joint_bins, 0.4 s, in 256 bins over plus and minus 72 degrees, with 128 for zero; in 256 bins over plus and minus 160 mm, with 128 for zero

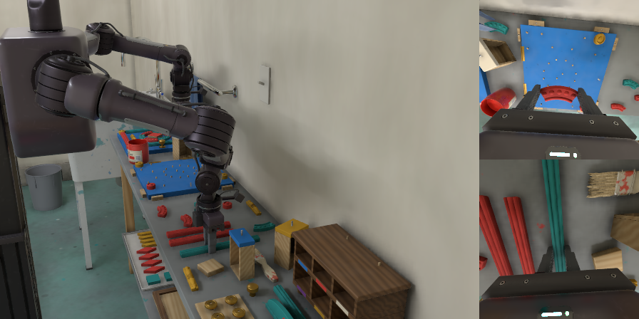R joints 73 23 -111 89 -61 -16 153, 415 -82 12, 0 0 -100, 3 -100 0, 21. L joints 101 65 -117 72 -75 9 98, 497 496 185, 0 0 -100, 0 -100 0, 74. Torso joints 801. Base. Camera 49 -1244 719, 34 87 -34, 93 -36 0

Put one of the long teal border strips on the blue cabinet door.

139 130 136 137 115 134 136 0 117 153 130 159 156 113 134 148 128 128 128 128
